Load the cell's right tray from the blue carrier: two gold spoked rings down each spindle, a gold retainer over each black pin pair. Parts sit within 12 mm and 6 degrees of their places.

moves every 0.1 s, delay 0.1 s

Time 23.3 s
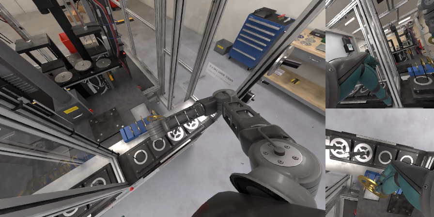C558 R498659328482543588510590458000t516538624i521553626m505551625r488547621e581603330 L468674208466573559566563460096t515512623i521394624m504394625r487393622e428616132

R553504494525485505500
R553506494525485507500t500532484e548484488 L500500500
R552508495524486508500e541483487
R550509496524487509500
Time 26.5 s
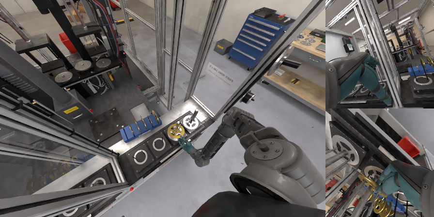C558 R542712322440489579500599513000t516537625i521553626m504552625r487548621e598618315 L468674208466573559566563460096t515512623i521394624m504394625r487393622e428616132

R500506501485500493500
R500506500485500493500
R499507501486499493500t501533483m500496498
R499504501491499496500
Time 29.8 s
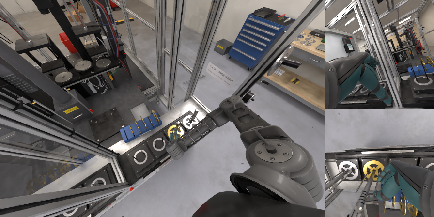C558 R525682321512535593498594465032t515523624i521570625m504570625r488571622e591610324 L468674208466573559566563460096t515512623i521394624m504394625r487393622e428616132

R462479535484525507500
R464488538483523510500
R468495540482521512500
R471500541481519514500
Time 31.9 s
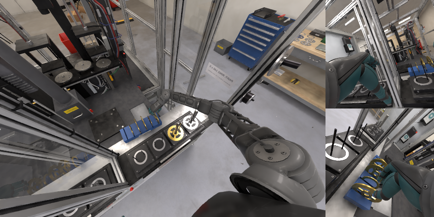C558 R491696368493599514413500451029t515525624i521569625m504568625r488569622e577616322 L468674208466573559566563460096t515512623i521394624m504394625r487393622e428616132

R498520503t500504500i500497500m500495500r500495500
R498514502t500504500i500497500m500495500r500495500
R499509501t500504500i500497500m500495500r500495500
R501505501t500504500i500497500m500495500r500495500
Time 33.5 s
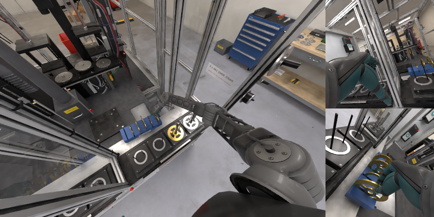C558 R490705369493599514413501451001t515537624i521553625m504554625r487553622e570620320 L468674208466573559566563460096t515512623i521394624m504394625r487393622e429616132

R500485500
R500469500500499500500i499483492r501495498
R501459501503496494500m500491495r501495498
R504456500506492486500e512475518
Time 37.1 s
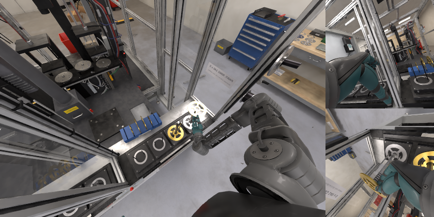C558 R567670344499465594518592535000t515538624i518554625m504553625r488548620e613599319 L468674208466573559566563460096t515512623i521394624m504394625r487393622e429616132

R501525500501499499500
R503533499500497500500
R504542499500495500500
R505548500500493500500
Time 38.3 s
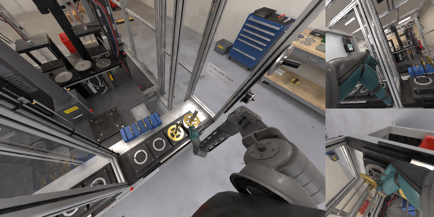C558 R569711344487486598511598515000t514538624i518554625m504553625r488549620e603616313 L468674208466573559566563460096t515512623i521394624m504394625r487393622e428616132

R499504501483500502500
R499504501483500502500
R500505500483500502500
R500505501482500502500
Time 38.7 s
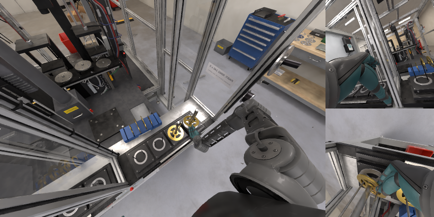C558 R569714344487513598508599488000t514539624i518554625m504553625r488549620e608607317 L468674208466573559566563460096t515512623i521394624m504394625r487393622e428616132

R500505502482500502500
R500504502484500502500t501528487m500489495r500497498
R500503502490499501500
hold
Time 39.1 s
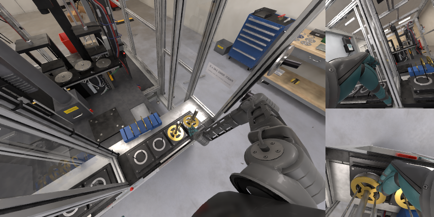C558 R569718344487535593505593465000t513541623i518555625m503554626r488550620e612600319 L468674208466573559566563460096t515512623i521394624m504394625r487393622e428616132

R500500500499500500500
hold
hold
R501500499t501520491i502484493m502491495r501497499
Rt500507497i501495498m501497498r500499500
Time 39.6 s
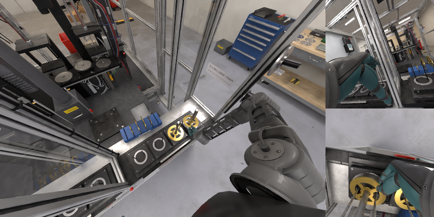C558 R569718345486537592506593463000t513541623i518555625m502554626r487550620e612599319 L468674208466573559566563460096t515512623i521394624m504394625r487393622e428616132

R501499498t500499500i500501500m500501500r500501500
R501498498t500497500i499503500m499503500r500504500
R501499496t500495500i499504500m499504500r500504500
R501499494t501492500i501506499m500509499r499511501
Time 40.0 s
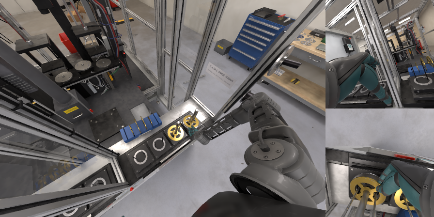C558 R569718344486537592506593463003t513539623i518558626m503557627r487551620e613598319 L468674208466573559566563460096t515512623i521394624m504394625r487393622e428616132

R502500492t501494501i501505499r500509501
R503500491t502496501i503504499m502504498
R504499489i503500499m501500499
R504498487i502497500m502499499
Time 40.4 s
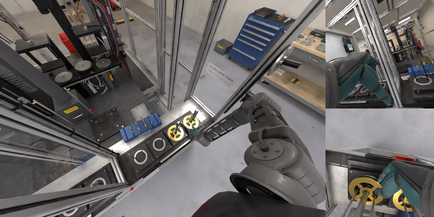C558 R570717341486537592506593463018t514532624i519565625m503564625r487562621e613599319 L468674208466573559566563460096t515512623i521394624m504394625r487393622e428616132

R502498491m501498500
R501499497m500498500
hold
hold
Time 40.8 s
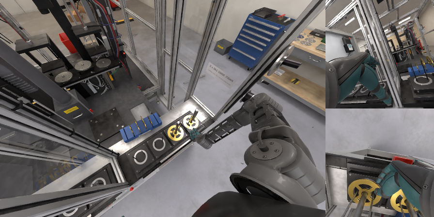C558 R571717337486537592506593463017t515531624i521563625m504563625r487562621e614599318 L468674208466573559566563460096t515512623i521394624m504394625r487393622e428616132

R495488496501504500500t500493500i500507500m500507500r500508500
R489476491503508500500t500492500i500508500m500508500r500509500
R477469486505511499500
R467467482505514498500
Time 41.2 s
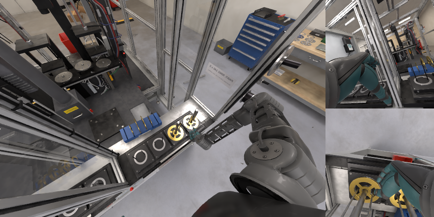C558 R569712335491535593504593465026t515527624i521567625m504567625r487568621e614597319 L468674208466573559566563460096t515512623i521394624m504394625r487393622e428616132

R459465479503515499500
R457464479501516499500e475516507
R456464480498516500500
R453465483496516501500
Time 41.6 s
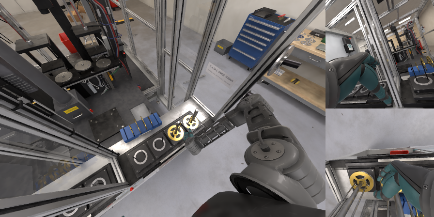C558 R554697327512532594498595468032t515524624i521570625m504570625r487571621e607603321 L468674208466573559566563460096t515512623i521394624m504394625r487393622e428616132

R452467487493516502500
R449469492491516504500
R447472500490516506500
R446477507489515507500
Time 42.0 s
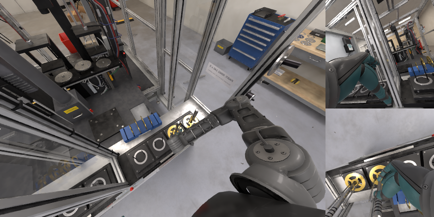C558 R534683321533541585487591461032t515524624i521570625m504570625r487571621e594608323 L468674208466573559566563460096t515512623i521394624m504394625r487393622e428616132

R445482515487515509500
R446487521486515511500
R448491526485514513500
R449495528485513516500
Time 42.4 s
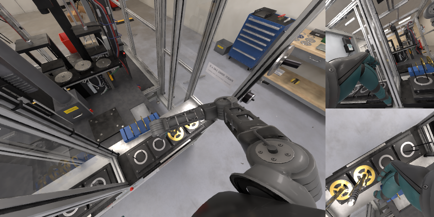C558 R511675326543561566465579450032t515524624i521570625m504570625r487571621e581611325 L468674208466573559566563460096t515512623i521394624m504394625r487393622e428616132

R450500530485512518500
R452504531485512520500
R455510531485511522500
R458516529486510523500
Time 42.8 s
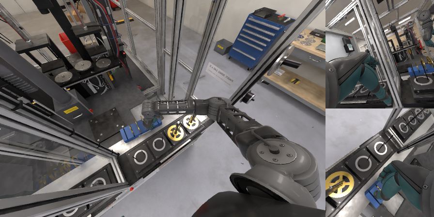C558 R488676337535584541437554444032t515524624i521570625m504570625r487571621e572612325 L468674208466573559566563460096t515512623i521394624m504394625r487393622e428616132

R462523527488509524500
R467527526489509524500
R476529521491507522500
R484528515494505518500
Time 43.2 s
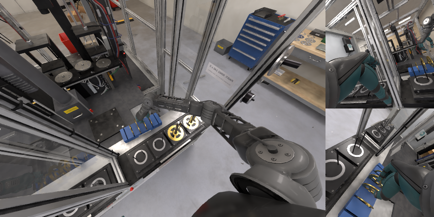C558 R470684348508598519417517447032t515524624i521570625m504570625r487571621e566618321 L468674208466573559566563460096t515512623i521394624m504394625r487393622e428616132

R492521508498502510500
R497511503500500503500
R499503502
hold
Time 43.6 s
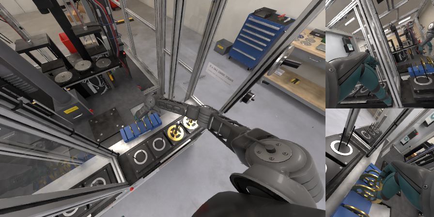C558 R465693352493599513413500451032t515524624i521570625m504570625r487571621e562622318 L468674208466573559566563460096t515512623i521394624m504394625r487393622e428616132

R500501500
hold
R500502500t500505500i500497500m500496500r500495500
R500510502
R499519504t500505500i500497500m500496500r500495500
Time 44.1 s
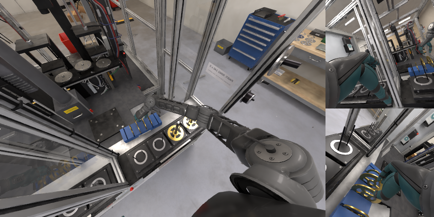C558 R465693352492599514413500450031t515524624i521570625m504570625r487570621e562622318 L468674208466573559566563460096t515512623i521394624m504394625r487393622e428616132

R498521504t500504500i500497500m500496500r500495500
R498519503t500504500i500497500m500496500r500495500
R499515502i500496500m500496500r500495500
R499510501t500503500m500496500r500495500
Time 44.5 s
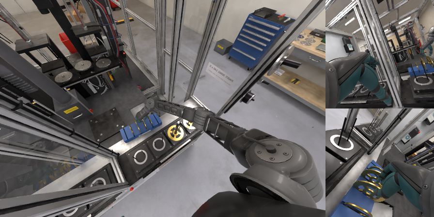C558 R464701354492599513413500450020t515530624i521566625m504564625r487563622e556623315 L468674208466573559566563460096t515512623i521394624m504394625r487393622e428616132

R499505501t500504500i500496500m500496500r500495500
R500501501i500496500m500496500r500495500
Rt500504500m500496500r500495500
Rt500504500i500496500m500496500r500495500
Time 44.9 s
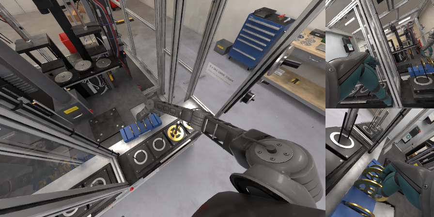C558 R464704354492599513413500450011t515534624i521561625m504559625r487557622e554623314 L468674208466573559566563460096t515512623i521394624m504394625r487393622e428616132

Rt500504500i500496500m500496500r500495500
Rt500504500i500496500m500495500
Rt500499500i500496500m500495500r500500499
Ri500496500m501500500
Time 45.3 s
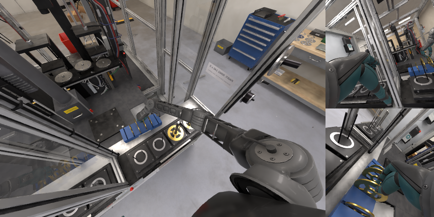C558 R464704354492599514413500450004t515537625i521557625m504555625r487553622e554623315 L468674208466573559566563460096t515512623i521394624m504394625r487393622e428616132

Ri500496500
Rt500503499i500498500m500499499
Rt501515495i500495497m500495498r500499500
Rt503526489i499489494m500491496r501498499
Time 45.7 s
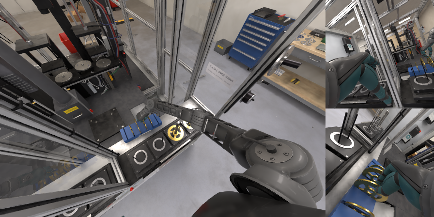C558 R464704354492599514413500450004t515535625i521553626m505554625r487554621e554623315 L468674208466573559566563460096t515512623i521394624m504394625r487393622e428616132

R500498500t504533484i499484491m501490495r501497499
R500486500t504531485i499483492m501489495r501496499e509495506
R500471500r500497499e515492512
R499462501502495496500
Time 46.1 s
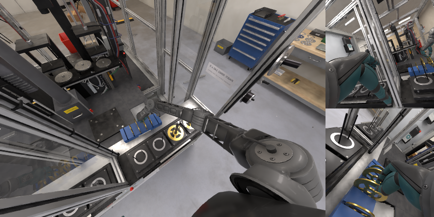C558 R464702354493599513413500450000t516539624i522553624m505553625r488552621e556623315 L468674207466573559566563460096t515512623i521394624m504394625r487393622e428616132

R500460499505488491500
R502463496508483487500
R507468493510480485500
R512472489512479485500t502529486r500499500
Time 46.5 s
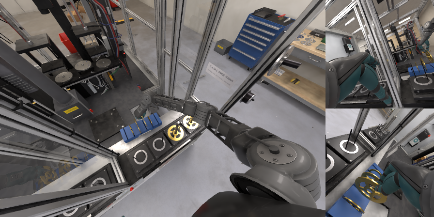C558 R465687354501598520422514438000t516539624i517553624m505553625r488550620e558616321 L468674208466573559566563460096t515512623i521394624m504394625r487393622e428616132

R517474487514479485500
R521477485515480486500
R523479483516480487500
R526482482518480488500
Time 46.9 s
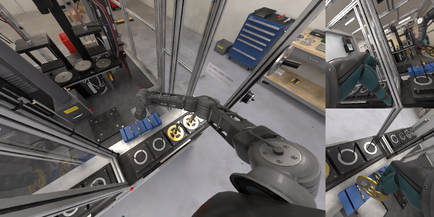C558 R472676349513590541450542424000t516539624i517553624m505553625r488550620e560610326 L468674208466573559566563460096t515512623i521394624m504394625r487393622e428616132

R528484481519480490500
R531485481520480491500
R533487482520481492500
R534488482521482494500
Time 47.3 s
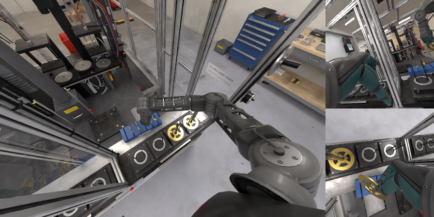C558 R484668342509573568481568429000t516539624i517553624m505553625r488549620e569606329 L468674208466573559566563460096t515512623i521394624m504394625r487393622e428616132

R536490482522482496500t501529486i503482492m500489494r500499500
R539492482523482497500
R540493482523483499500
R542494483523483501500
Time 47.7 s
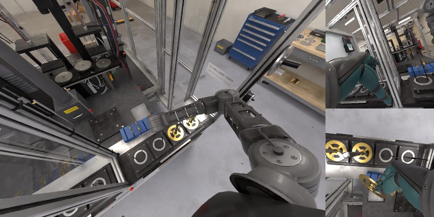C558 R499663335491547588503588453000t516538624i518553624m506553625r488549620e583603330 L468674208466573559566563460096t515512623i521394624m504394625r487393622e428616132

R543495484524483502500t500530485i502483492m499488493r500499500
R545497485525484503500
R546499487525485505500
R548503490524485507500t499530485i503482491m500489494r500499500
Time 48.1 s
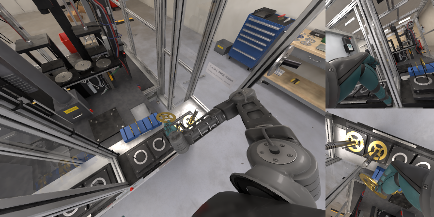C558 R517660328467515593508599487000t516538624i517553624m505552625r488548620e600599326 L468674208466573559566563460096t515512623i521394624m504394625r487393622e428616132

R548508493524485508500
R542513495521487508500
R533515497516490507500i500485493m501490494r501498499
R519510499509494504500i500486494m501490495e502501498
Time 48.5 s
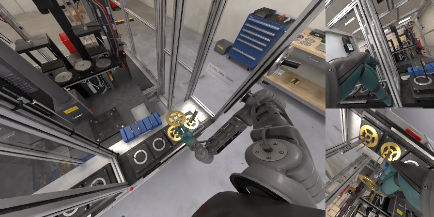C558 R537663324448482584498598520000t516538624i520552624m504552625r488548620e615594320 L468674208466573559566563460096t515512623i521394624m504394625r487393622e428616132

R508504500
R501500501502500501500t498531485i502483492m500490494
Ri498487494
Ri497489496
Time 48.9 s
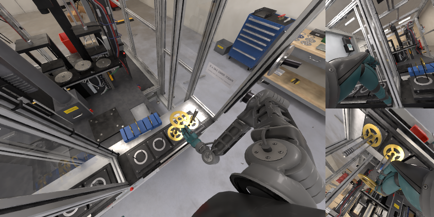C558 R542665323444474579493596527000t517537624i523553624m504552625r488547620e616594319 L468674208466573559566563460096t515512623i521394624m504394625r487393622e428616132

Rt497531485i498488495m502491496
R500499501i500484493
hold
R499502500504500500500t496530485i499485493m501490494
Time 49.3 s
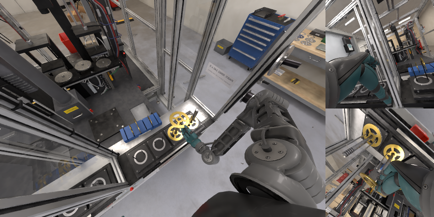C558 R542665323445474579493596527000t517538624i521554625m503552625r488547620e616594319 L468674208466573559566563460096t515512623i521394624m504394625r487393622e428616132

R498506497508500500500i495491497r500497498
R498510495511500499500i495493498
R498511495512500499500i496489496m502491496
R498513497509501499500i497485493
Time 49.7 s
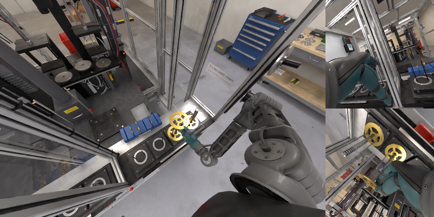C558 R541667322444467576494593536001t516538624i522555625m502552624r488547619e612599319 L468674208466573559566563460096t515512623i521394624m504394625r487393622e428616132

R499515499
R500520500502500500500i499484493m502490495
R501528501501499501500t498530486i500483492m502489494
R501537501500498501500
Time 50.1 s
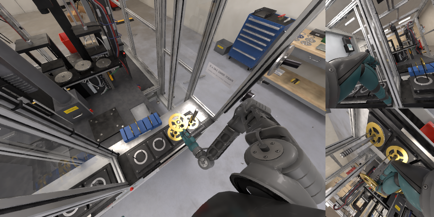C558 R541674321444462573495590543000t514538624i520554625m504553625r488547619e608607317 L468674208466573559566563460096t515512623i521394624m504394625r487393622e428616132

R502546502500497500500i498485494
R503552502500496500500t500530485i502483492m499488493
R502554501500496500500e478529485
R501547500497497499500e481522487
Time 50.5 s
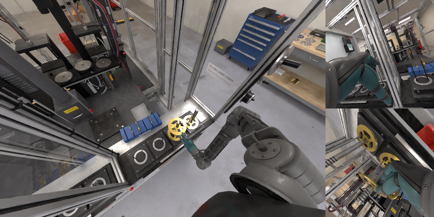C558 R542694321441461571493590543001t513537624i518553625m505553625r488546619e602618313 L468674208466573559566563460096t515512623i521394624m504394625r487393622e428616132

R500534500492499497500i503482491m502490495e491510494
R500521500487500495500e501496503
R500511501485499493500e506486511
R500507501484499493500t500531485i500486494r500499500
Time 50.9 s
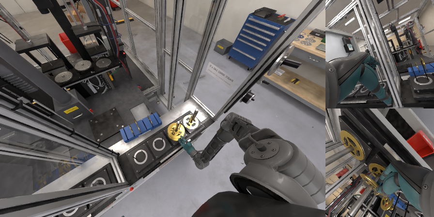C558 R542710321438472573495594533001t513537624i520553624m503552624r488547619e597623310 L468674208466573559566563460096t515512623i521394624m504394625r487393622e428616132

R500506501483499493500i499488495
R499506500482499494500
R500506501483499494500
R500506501483499493500t501530486i499486494r501497499
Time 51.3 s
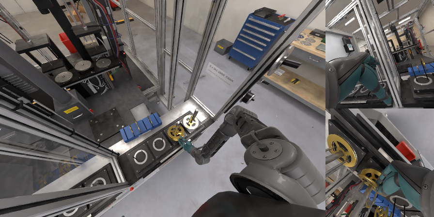C558 R542715322435498576505600507000t513538624i521554625m504552625r488548620e600616315 L468674208466573559566563460096t515512623i521394624m504394625r487393622e428616132

R499506501483499493500
R499505501487500495500t501528487i500484493m501489494r501495498
R499502501494500498500
R499502500498500499500
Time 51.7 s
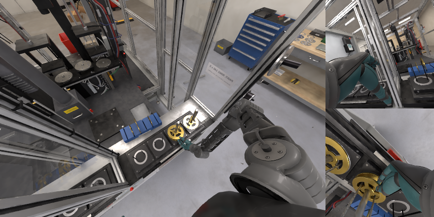C558 R542718322436522573515598484000t513539624i521554625m504552625r488548620e603609319 L468674208466573559566563460096t515512623i521394624m504394625r487393622e428616132

R500501501i496489495r501494497
hold
R501500502501498500500
R502500504501495500500t502528487i497486494r502493497
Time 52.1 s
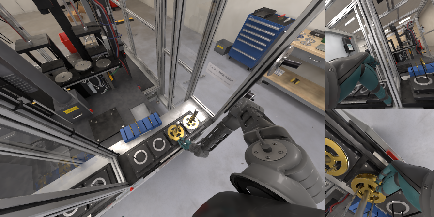C558 R542719321436524573516597482000t513539624i523554625m504552625r487548621e603608319 L468674208466573559566563460096t515512623i521394624m504394625r487393622e428616132

R503501504500495500500
R502500503t503527487i498485493r502493496
hold
Ri500484492r502492496
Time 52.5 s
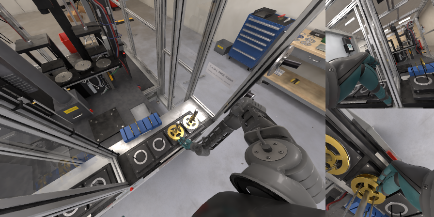C558 R543719322432524569517597483000t513539624i520554625m503553625r487548621e604607320 L468674208466573559566563460096t515512623i521394624m504394625r487393622e428616132

hold
R499500501t501514495i500491497m501494497r501496498
R500500500t499500500i496499500m500501500r500501500
Rt499498500i496502500m500503500r500503500
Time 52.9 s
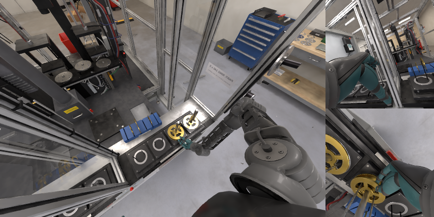C558 R543719322432524569517597483000t514539624i524553625m504552625r487547621e604607320 L468674208466573559566563460096t515512623i521394624m504394625r487393622e428616132

R500499499t499496500i497504500m500504500r500503499
R501499498t500494500i499508500m500509500r500512500
R503500496t501495500i500508500m500510500
R505502494i501505500r500510501
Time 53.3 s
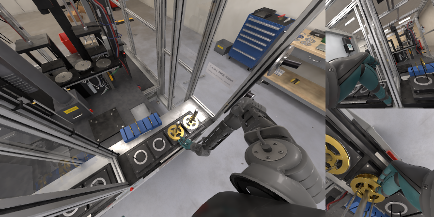C558 R543719322432524569517597483008t513535624i519559625m504557625r487552620e605607320 L468674208466573559566563460096t515512623i521394624m504394625r487393622e428616132

R505504493t502499500m500506500
R506504491i501502500m501505500
R507500489i502502500m501500500
R507498490i501499500m500497500
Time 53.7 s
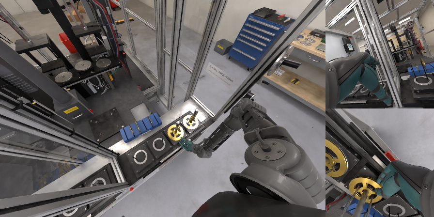C558 R545720319432524569517597483018t515532624i520563625m504565625r487562621e605608319 L468674208466573559566563460096t515512623i521394624m504394625r487393622e428616132

hold
R501499499
Rm500499500
hold
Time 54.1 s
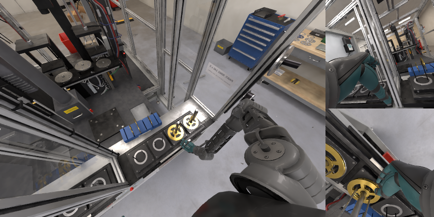C558 R547719316432524569517597483016t515532624i521562625m504563625r487562621e606608318 L468674208466573559566563460096t515512623i521394624m504394625r487393622e428616132

R497493498499502501500t500492500i500508500m500508500r500509500
R493479495498508502500
R484467493497515503500e500492505
R471459490497520504500t500497500
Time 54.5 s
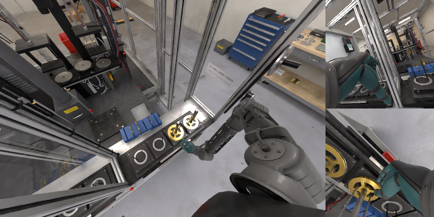C558 R546715315435524572514597481027t515526624i521568625m504568625r487568621e607606319 L468674208466573559566563460096t515512623i521394624m504394625r487393622e428616132

R461454488496523504500
R458453488494525504500
R455455491493526504500
R451458496492526504500
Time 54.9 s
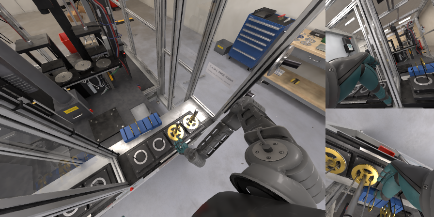C558 R532696311461527588501596471032t515524624i521570625m504570625r487571621e602607321 L468674208466573559566563460096t515512623i521394624m504394625r487393622e428616132

R446463501490525505500
R443469508488525505500e455511506
R442476516486524505500
R441483522485523506500
